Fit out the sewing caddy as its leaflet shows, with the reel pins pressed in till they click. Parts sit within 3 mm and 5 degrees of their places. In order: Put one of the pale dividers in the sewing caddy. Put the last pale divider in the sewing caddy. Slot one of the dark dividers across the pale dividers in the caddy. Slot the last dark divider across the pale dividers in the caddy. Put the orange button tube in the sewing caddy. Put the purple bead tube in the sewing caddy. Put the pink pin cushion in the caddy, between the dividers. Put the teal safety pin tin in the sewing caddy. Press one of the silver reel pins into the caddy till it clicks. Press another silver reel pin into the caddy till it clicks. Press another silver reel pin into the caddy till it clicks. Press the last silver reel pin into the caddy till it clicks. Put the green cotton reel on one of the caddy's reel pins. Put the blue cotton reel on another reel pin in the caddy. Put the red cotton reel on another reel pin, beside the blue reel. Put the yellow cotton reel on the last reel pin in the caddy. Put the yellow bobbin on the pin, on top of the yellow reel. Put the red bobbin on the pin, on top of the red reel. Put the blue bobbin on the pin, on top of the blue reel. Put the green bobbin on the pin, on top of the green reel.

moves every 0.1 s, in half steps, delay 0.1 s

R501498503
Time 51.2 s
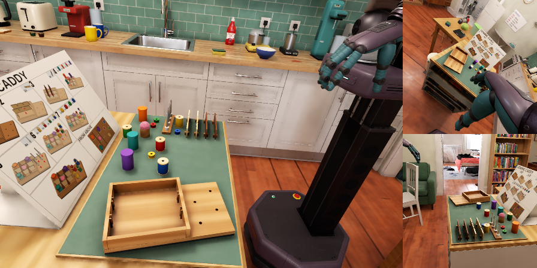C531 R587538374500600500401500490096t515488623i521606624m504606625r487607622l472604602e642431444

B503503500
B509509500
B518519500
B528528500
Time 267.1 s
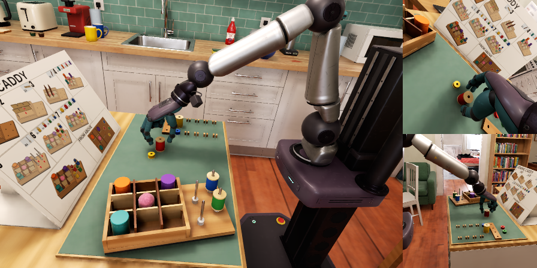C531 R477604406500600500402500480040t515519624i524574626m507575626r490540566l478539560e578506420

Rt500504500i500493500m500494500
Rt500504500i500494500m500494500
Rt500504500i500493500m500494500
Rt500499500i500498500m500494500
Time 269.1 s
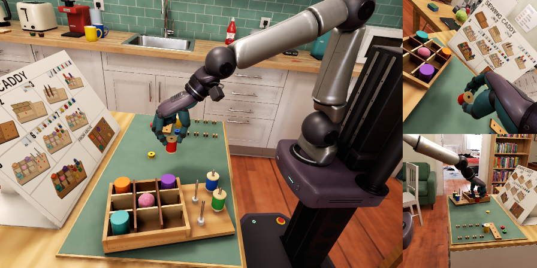C531 R489588383500600500401500483022t515526624i524564625m506564625r490541557l479540552e593502414

R559458389
R558458391500504500500r500502499
R555462398
R552470407500504500500
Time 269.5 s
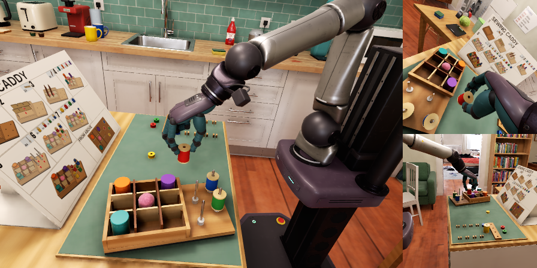C531 R498582364500600500401500485022t515527624i524564626m506564625r490542556l478541551e598501414

R541488427
R531504446498502499500
R519510469
hold
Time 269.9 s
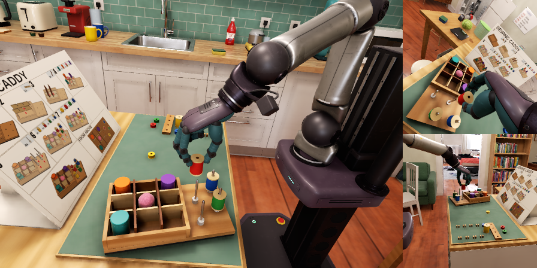C531 R505579351500600500401500487022t515527624i524564626m506564625r490543556l478541551e597502412

hold
hold
hold
R499504502
R499508502
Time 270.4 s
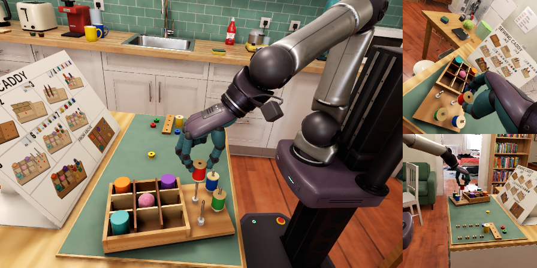C531 R506580349500600500401500487022t515527624i524564626m506564625r490543556l478541551e597502412

R499512502
R501512503
R501512503
R503512504
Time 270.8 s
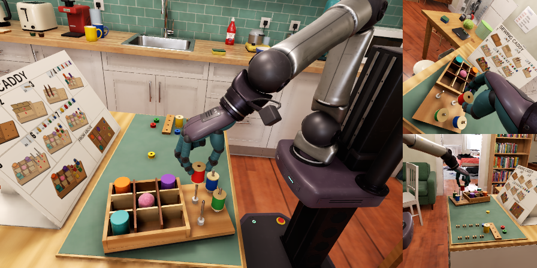C531 R506582349500600500401500487022t515527624i524564626m506564625r490543556l478541551e596502411

hold
hold
R502500501
hold
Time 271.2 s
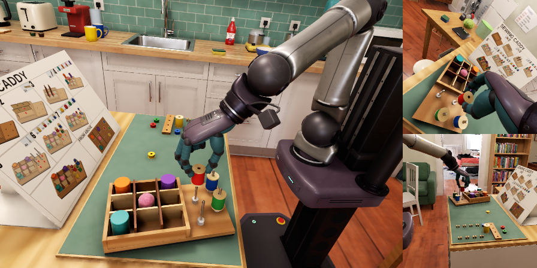C531 R506583349500600500401500487022t515527624i524564626m506564625r490543556l478541551e596502411

hold
hold
R501512503
R501528503
R501542503
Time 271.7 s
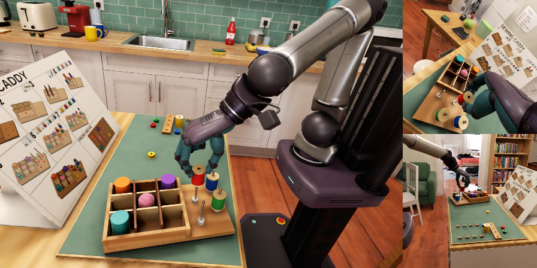C531 R506584349500600500401500487022t515527624i524564626m506564625r490543556l478541551e596502411

R501548503
R503546504
R503542504
R504534502
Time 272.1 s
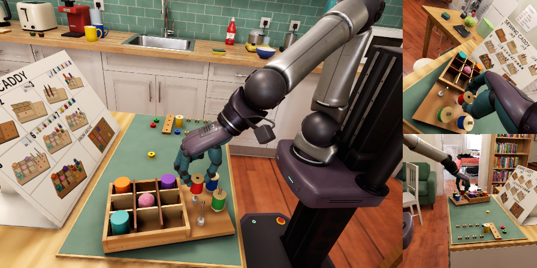C531 R506591349500600500401500487022t515527624i524564626m506564625r490543556l478541551e593502409

R502526501
hold
hold
hold
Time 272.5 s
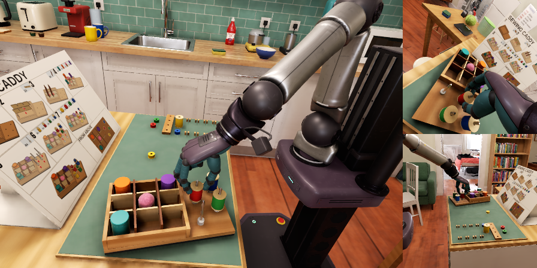C531 R506596349500600500401500487022t515527624i524564626m506564625r490543556l478541551e591503407

hold
Rt501511497i499493498m500495498
Rt500504499i500498499m500498499
Rt500499500i500501500m500501500
Rt500497500i500504500m500503500
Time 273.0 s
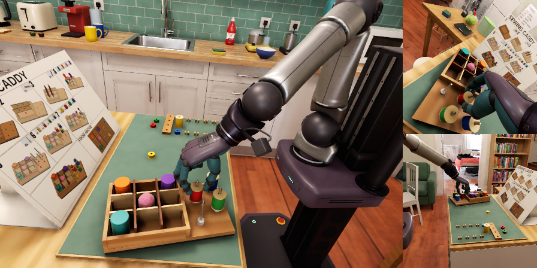C531 R506596349500600500401500487024t514526624i524564626m506565625r490543556l478541551e591503407

Rt500495500i500505500m500505500
Rt501493500i500509500m500509500r500498504l500500503
Rt501497500i500507500m500507500l500499503
Ri500504500m500503500r500498507l501498506
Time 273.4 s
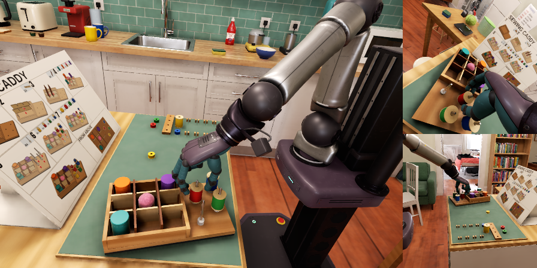C531 R506596349500600500401500487037t515520624i524572626m506572625r490542558l478541552e591503407

R501496503t500501500r500499504l500499504
R501482503r500500504l500500503
R503462504r500500502l500500502
R502440510r500500502
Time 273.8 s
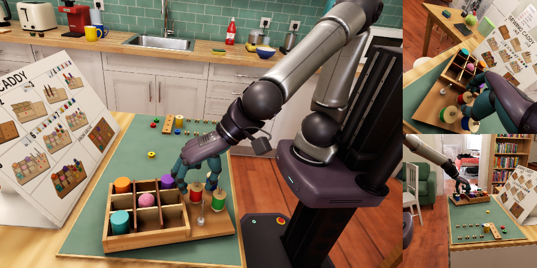C531 R506595349500600500401500487038t515520624i524574626m506573625r490541563l478540557e592503408

R498426524i500499500r500500502
R492430557l500500501
R485448592r500499501
R481472621500502500500
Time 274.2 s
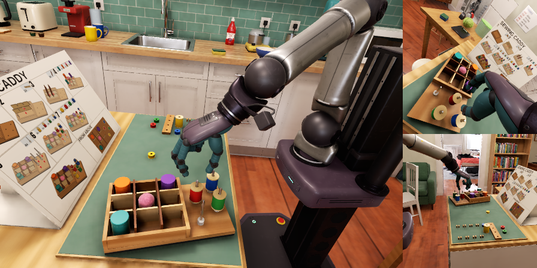C531 R505585354500600500401500487038t515520624i524573626m506573625r490541565l478540558e596502411

R478492635l501500501
R477508642l501499501
R477516642
R477520642
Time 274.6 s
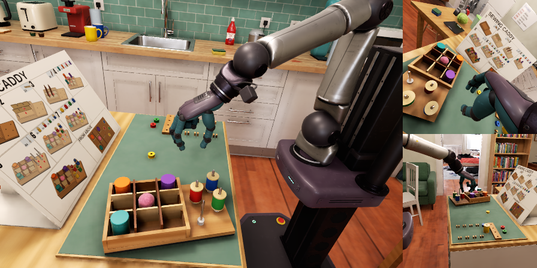C531 R501583375500600500401500488038t515520624i524573626m506573625r490540566l479539560e603501416

R477522642
R477524642
R476524643
R476524643
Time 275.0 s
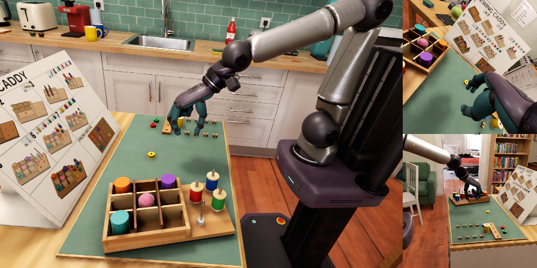C531 R497587398500600499401500488038t515520624i524573626m506573625r490540566l479539560e605501417

R477524642
R477524642
R478524640502502501500
R477522637
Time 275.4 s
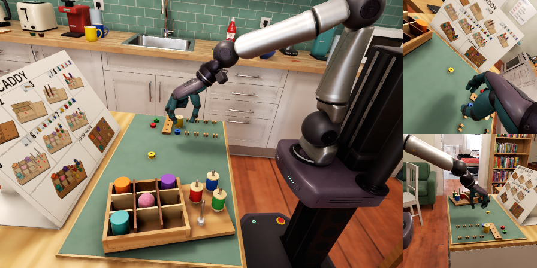C531 R493591421501600499401501488038t515520624i524573626m506573625r490540566l479539560e600501417

R479520629
R483518609
R488514586
R493510555
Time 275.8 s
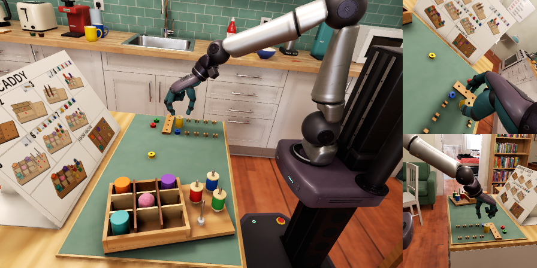C531 R489595441501600500401501489038t515520624i524573626m506573625r490540566l479539560e591502419

hold
hold
hold
hold
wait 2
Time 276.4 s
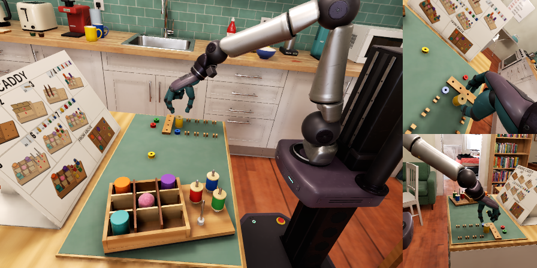C531 R489596446500600500401500489038t515520624i524573626m506573625r490540566l479539560e587503421

R501498498
hold
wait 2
R503512499t500498500i500502500m500502500
R503526499
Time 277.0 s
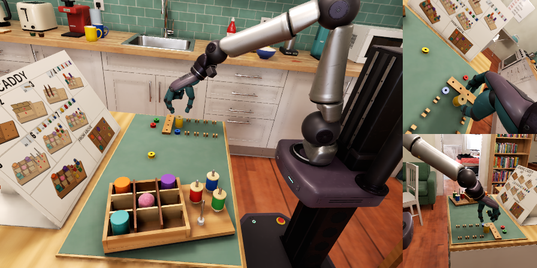C531 R489596446500600500401500489038t515520624i524573626m506573625r490540566l479539560e587503421

R503536499
R502536501499500502500
R503532499
R502526501
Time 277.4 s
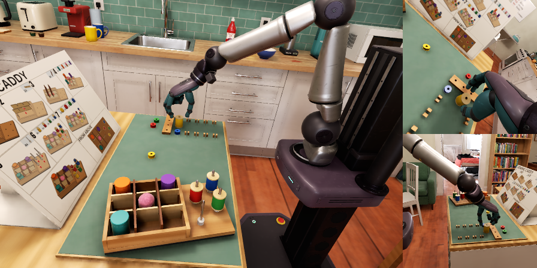C531 R489601445500600500401500489041t515519624i524575626m506575625r490540566l479539560e585504422

R502516501
hold
hold
hold
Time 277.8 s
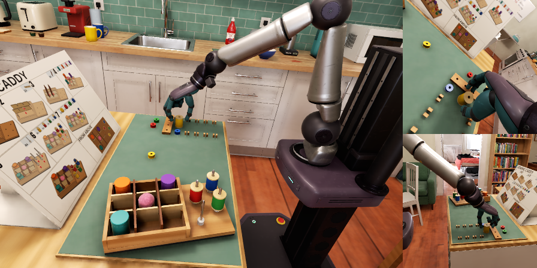C531 R489604445500600500401500489041t515519624i524575626m506575625r490540566l479539560e584504423

hold
Rt500505500i500494500m500495500
hold
Rt500505500i500494500m500495500
Rt500504500i500494500m500495500
Rt500503500i500494500m500495500
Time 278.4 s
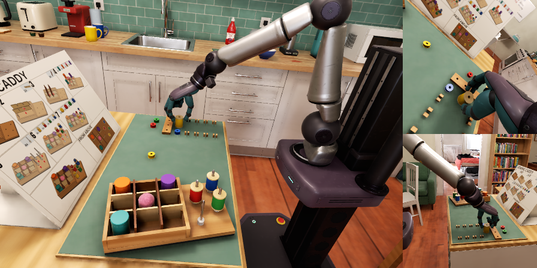C531 R489604445500600500401500489031t515523624i524569626m506570625r490540566l479539560e584504423

Rt500503500i500494500m500495500
Rt500504500i500493500m500495500
Rt500499500i499499499m500495500
Rt500503500i499497499m500499500
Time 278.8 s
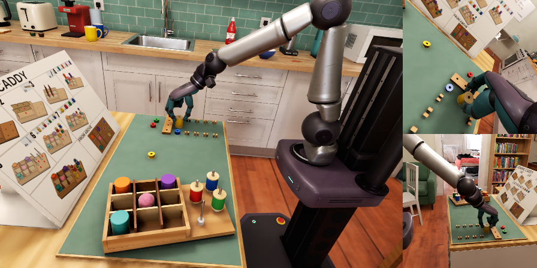C531 R489604445500600500401500489024t515525624i524564626m506565626r490540566l479539560e584504423

Rt501509498i499495498m500498498r500501499l500501498
Rt501515496i499493498m500497497r500500497l500500497
Rt501511497i499494498m500497498l501500497
R503490499t501511498i499493499m500495499r500500497l501500497
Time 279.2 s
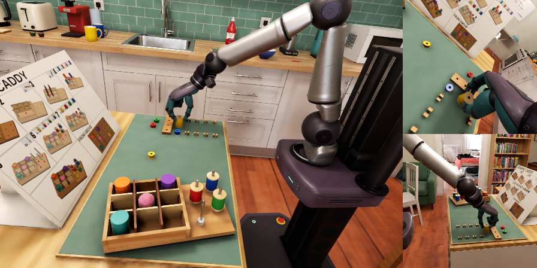C531 R489604445500600500401500489023t515526624i524563626m506564625r491540565l479539558e584504423

R502476496i499492498r500500497
R504462484t501511498l500500498
R507454465500498500500r499500497l500500498
R514454440
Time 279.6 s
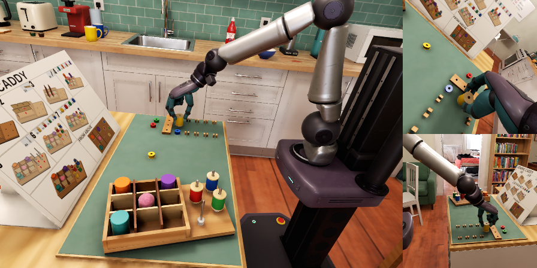C531 R489601445500600500401500489022t515526625i524562626m506564625r491540561l479539555e585504422

R519460417500496500500i498494498r500501497l500501498
R522466394
R525470377500496500500
R527472365500496500500i499493498r499501498l500501499
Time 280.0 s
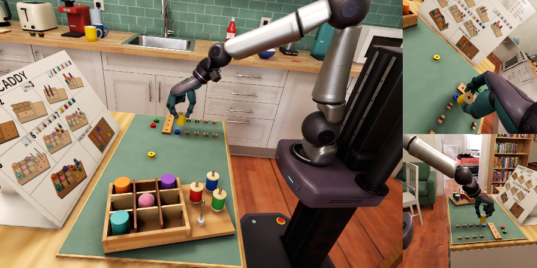C531 R491595433500600500401500487022t515526625i524563626m506564625r490540558l479540553e593502419

R530472359500496500500t502514497i499492498m500495498
R529472357498496499500t502515496m500494498r499501499l500501499
R529472357498496499500t502516496r500502499l500501499
R529472357498496499500i499491497
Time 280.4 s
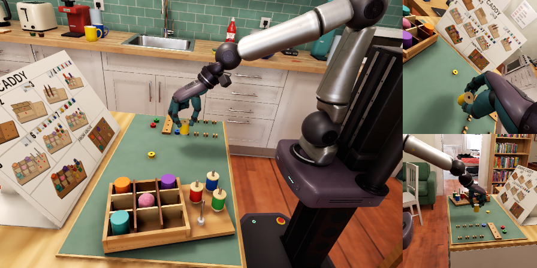C531 R495590410500600500401500485022t515526624i524563626m506564625r490541556l478541552e602501417

R529472357500496500500t501515496
R529472357500496500500
R529472357500496500500
R528472358498496499500
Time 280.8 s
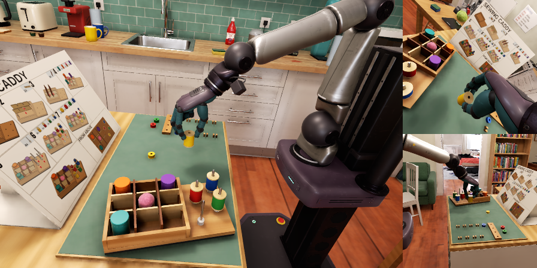C531 R500586387500600500402500482022t515526624i525562626m506564625r490543556l478542551e605501417

R528472358498496499500
R528472358497496501500
R531472358499496502500
R529474361500496500500
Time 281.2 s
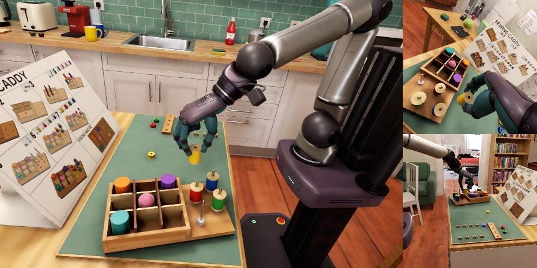C531 R504581363500600500402500480022t515526624i525562626m506564625r490543556l478542551e602501416

R527478369500496500500
R523488390
R518504415
R513514446497498501500
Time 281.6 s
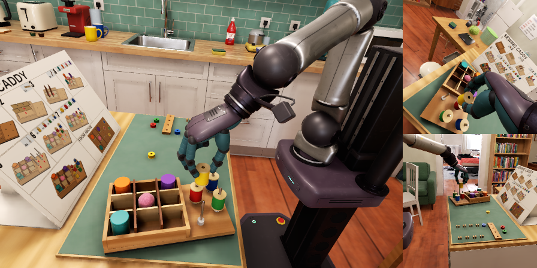C531 R508578341500600500402500478022t515526624i525562626m506564625r490543556l478542551e595502410

R508512472t503515496m499493497
hold
hold
hold
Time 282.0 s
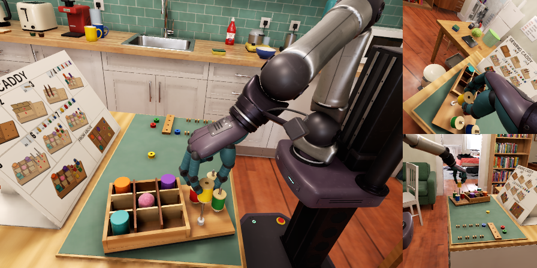C531 R510580334500600499403500477022t516526624i525562626m506563625r490543556l478542551e592503407

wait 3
R502498505
R502498505502500501500
hold
hold
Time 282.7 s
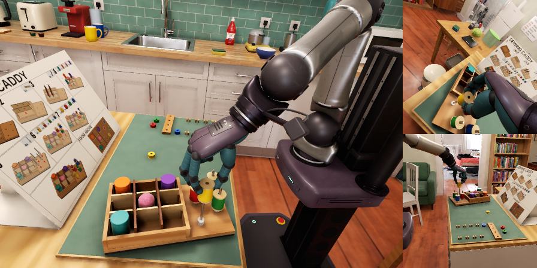C531 R510580334500600499403500477021t516526624i525562626m506563625r490543556l478542551e592503408

hold
R499504502
R499508502t501515496m500495498
R499512502
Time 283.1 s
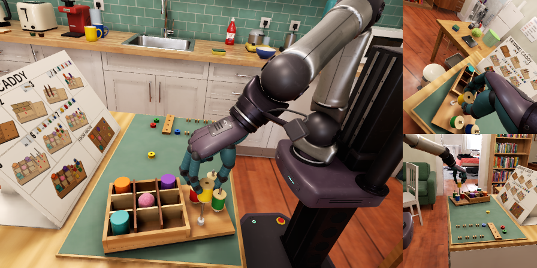C531 R509580334499600500403500477021t516526624i525562626m506563625r490543556l478542551e592503407

R501514503499500497500
R501512503
R501512503
hold
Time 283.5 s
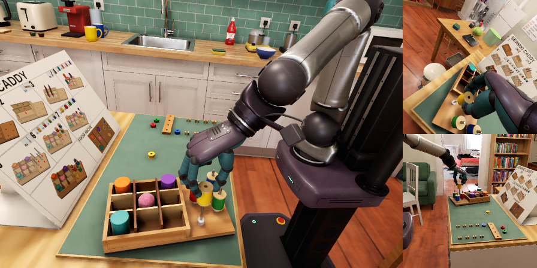C531 R509583334501600500403501477022t516526624i525562626m506563625r490543556l478542551e591503407

hold
hold
hold
R502512501
R502528501
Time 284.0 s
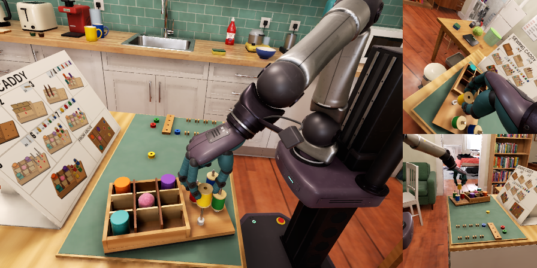C531 R509584334501600500403501477022t516526624i525562626m506563625r490543556l478542551e591503407

R501542503
R503548504
R501546503
R503542504
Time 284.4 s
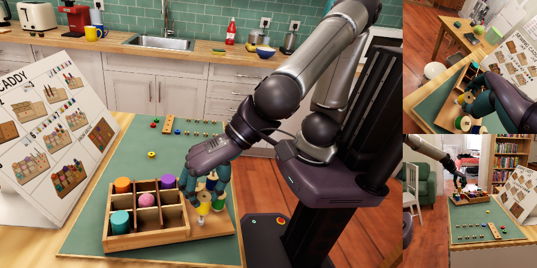C531 R509590334501600500403501477022t516526624i525562626m506563625r490543556l478542551e590503405

R501534503
R502524501499500502500
R502516501
hold
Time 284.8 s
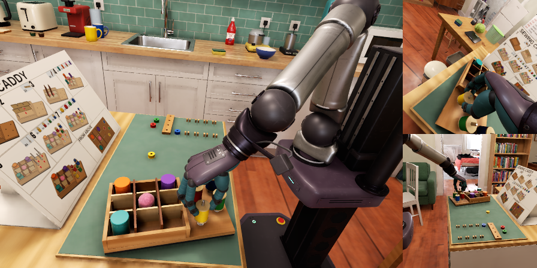C531 R509596334501600500403500477022t516526624i525562626m506563625r490543556l478542551e588504403

hold
hold
Rt500511497i498493498m501496498
Rt500504499i499498499m500499499
Rt500499500i500501500m500501500
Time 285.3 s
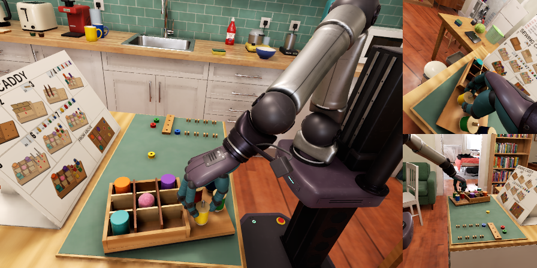C531 R509596334500600500403500477022t515526624i525562626m506563625r490543556l478542551e588504403

Rt501497500i501503500m499503500
Rt501495500i500505500m500505500
Rt500492500i500512500m500509500r500498504l501498502
Rt500496500i499509500r500499504l500499503
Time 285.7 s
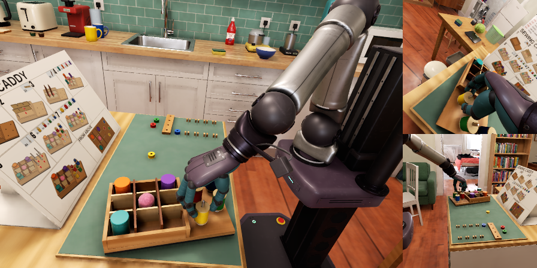C531 R509597334500600500403500477028t516523624i525566626m506567625r490543556l478542551e588504403

Rt500499500i499505500m500504500r500498507l501498506
R503496504t500502500l500499504
R503480504r500500504
R501462503i500499500m501500500r500500502l500500502
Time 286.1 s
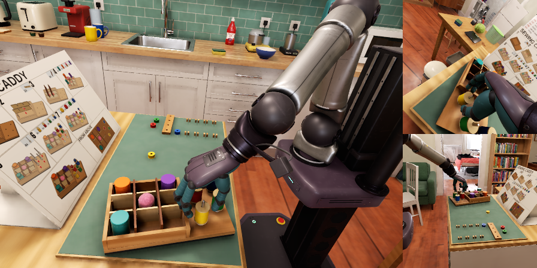C531 R509597334500600500403500477039t515519624i524574626m506573625r490541562l479540556e588504403

R498438508r500500502
R491428518
R476436546500498500500r500500502l500500501
R457458577
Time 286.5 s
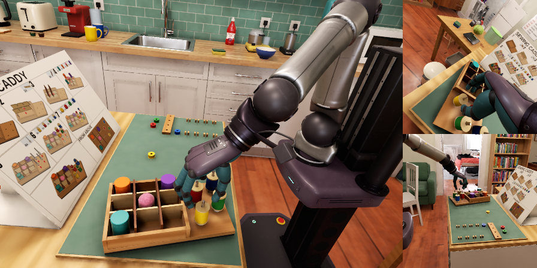C531 R509589335500600500403500477038t515520624i524573626m507573625r490541565l478540558e590503406

R441488602
R433512614l501500501
R431530617500498500500
R431538617
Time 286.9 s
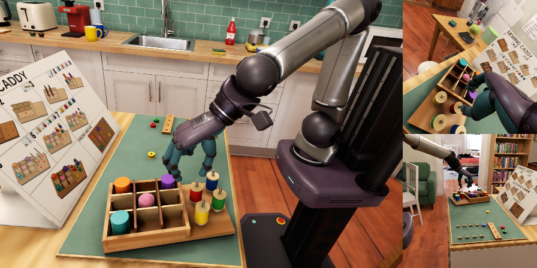C531 R500585349500600500403500476038t515520624i524573626m507573625r490541566l478539559e592502410

R430544619
R430546619
R431546617500498500500
R432544615
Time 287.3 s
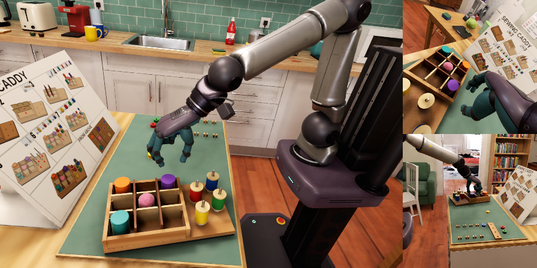C531 R489592368501600500403501475038t515520624i524573626m507573625r490541566l479539559e587503412

R435542613
R439540606
R449534591
R459526573e459516539
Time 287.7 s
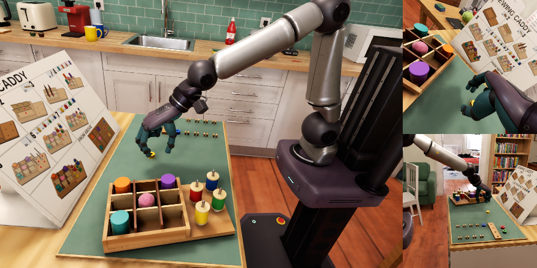C531 R477599386501600500403501474038t515520624i524573626m507573625r490541566l479539559e578506417

R475516548
hold
hold
hold
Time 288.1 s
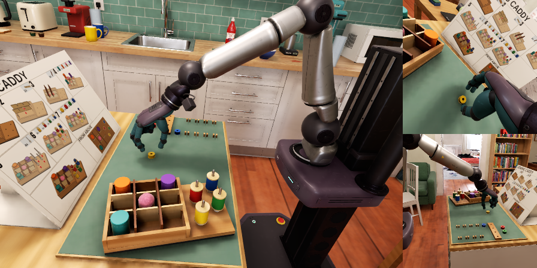C531 R472603395501600500403501475038t515520624i524573626m507573625r490541566l479539559e573508422

hold
hold
hold
R501500498
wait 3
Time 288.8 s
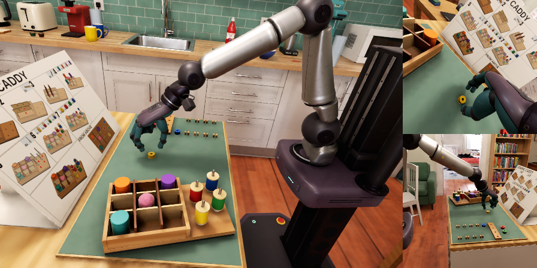C531 R472603395501600500403501474038t515520624i524573626m507573625r490541566l479539559e573508422

hold
R504510502499498502500t500503500i500497500m500499500
R504520502t500507499i499495499m500497500r500500498l500500499
R504528502t500503500i500498500m500499500r500500499l500499500
R504528502t500507499i500496499m500496499r500500498l500500499
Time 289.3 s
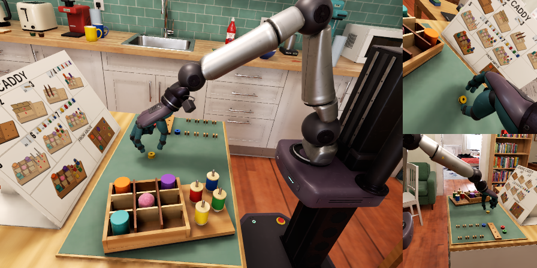C531 R472604395500600500403500474034t515523624i524571626m507572625r490541566l479540559e572508422

R504526502t500498500i500501500m500499500r500500501l500500501
R504522502
R502514501
hold
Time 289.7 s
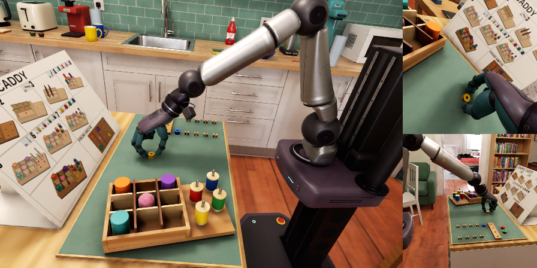C531 R472609395500600500404500474030t515525624i523569625m507570625r490541566l479539559e570509422

hold
hold
Rt500504500i500496500m500496500
hold
Ri500496500m500496500
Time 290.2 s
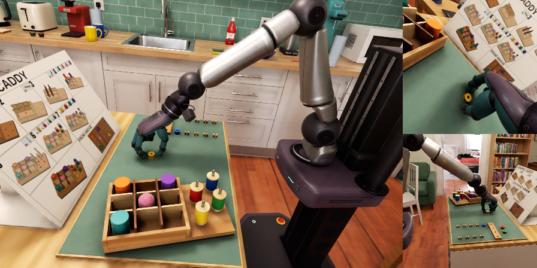C531 R472610395500600500404500474031t515524624i523570625m507570625r490541566l479539560e569509422

Rt500503500i500496500m500496500
Rt500503500i500496500m500496500
Ri500496500m500496500
Rt499503500i500496500m500496500
